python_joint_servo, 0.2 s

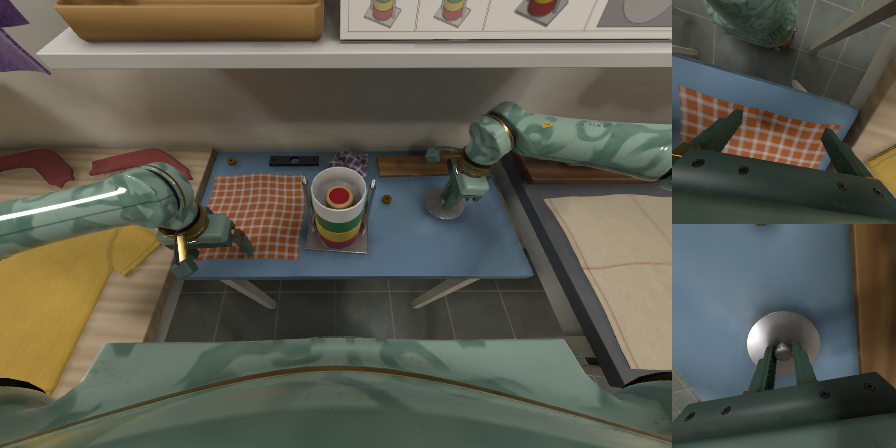R joints 93 54 -103 102 -124 85 -62, 490 -288 32, 0 0 -100, 100 -4 0, 23. L joints 66 64 -78 135 100 -106 106, 345 249 46, -1 0 -100, -5 100 0, 110. Torso joints 269. Base. Camera 161 -1 505, 48 0 -88, -1 -100 0
right.servo_j([1.624, 0.937, -1.804, 1.773, -2.159, 1.491, -1.089])
right.gripper.move(0.023)
left.servo_j([1.151, 1.115, -1.353, 2.357, 1.745, -1.847, 1.857])
left.gripper.move(0.110)
torso.move(0.269)
base.move(0.000, 0.000, 0.000)

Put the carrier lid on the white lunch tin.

right.servo_j([1.655, 0.958, -1.796, 1.822, -2.153, 1.526, -1.083])
right.gripper.move(0.017)
base.move(0.000, 0.000, 0.001)
